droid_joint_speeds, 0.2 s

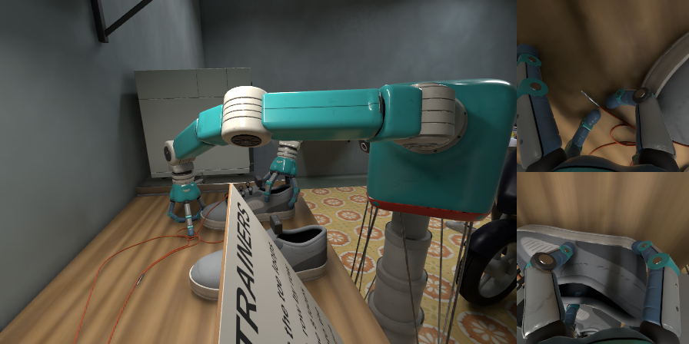R joints 92 8 -82 86 80 -58 -72, 370 172 54, 9 39 -92, -99 16 -3, 91, tips 0 -57 123, 59 0 123, 0 48 123, -54 0 123. L joints 86 43 -104 54 -68 67 -111, 596 316 0, 0 1 -100, -69 -72 -1, 14, tips 0 14 111, 96 0 108, 0 -14 111, -94 0 110. Torso joints 458. Base. Camera 100 817 364, 43 -85 -30, -89 -45 -3

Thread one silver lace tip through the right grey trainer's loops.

[0.00, 0.00, 0.00, 0.00, 0.00, 0.00, 0.00, 0.39, 0.000, 0.000, 0.000, 0.000, 0.000, -0.005, 0.000, 0.000, 0.000, 0.000, 0.000, -0.005, 0.02, 0.00, 0.01, -0.01, 0.01, 0.02, -0.01, 0.88, 0.000, 0.000, 0.000, 0.000, 0.000, 0.000, 0.000, 0.000, 0.000, 0.009, 0.000, 0.009, 0.000, 0.000, 0.000, 0.00]
